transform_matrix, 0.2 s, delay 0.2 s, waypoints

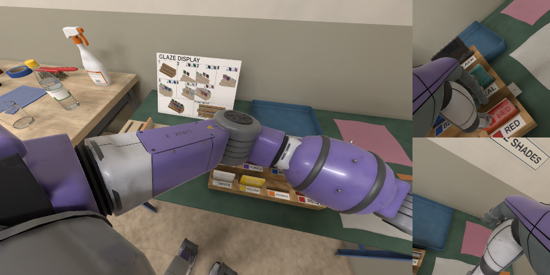R 502 -288 542, 0 0 -100, 100 0 0, 96, tips 15 -12 123, 21 106 124, 4 106 125, -13 107 122. L 423 -214 124, 0 0 -100, -98 -19 0, 15, tips 15 -31 125, 21 -62 125, 4 -62 125, -12 -63 122. Base. Head 28 52. Camera 137 35 545, 54 29 -79, 47 -88 0
right matrix: 0.000 1.000 0.001 0.502 1.000 0.000 0.002 -0.288 0.002 0.001 -1.000 0.542; gripper: 0.096; thumb: 0.015 -0.012 0.123; index: 0.021 0.106 0.124; middle: 0.004 0.106 0.125; ring: -0.013 0.107 0.122
left matrix: 0.186 -0.982 -0.004 0.423 -0.982 -0.186 -0.004 -0.214 0.003 0.004 -1.000 0.124; gripper: 0.015; thumb: 0.015 -0.031 0.125; index: 0.021 -0.062 0.125; middle: 0.004 -0.062 0.125; ring: -0.012 -0.063 0.122
base: 0.000 0.000 0.000
head: 0.488 0.908

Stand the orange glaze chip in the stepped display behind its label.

right matrix: 0.000 1.000 0.001 0.502 1.000 0.000 -0.001 -0.288 -0.001 0.001 -1.000 0.542
left matrix: 0.186 -0.982 -0.005 0.412 -0.982 -0.186 -0.003 -0.152 0.002 0.006 -1.000 0.164; gripper: 0.030; thumb: 0.015 -0.023 0.125; index: 0.021 -0.070 0.125; middle: 0.004 -0.070 0.125; ring: -0.012 -0.071 0.122
head: 0.485 0.908
